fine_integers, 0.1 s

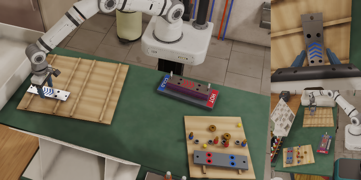R 607 -440 33, 0 0 -100, 100 2 0, 66. Base. Camera 1456 284 1156, -64 -22 -74, -32 95 0
60680,-43991,3282,22001,22381,-5,6612,0,0,0

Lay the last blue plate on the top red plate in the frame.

60589,-44024,2889,21994,22372,3,6612,-10,1,0
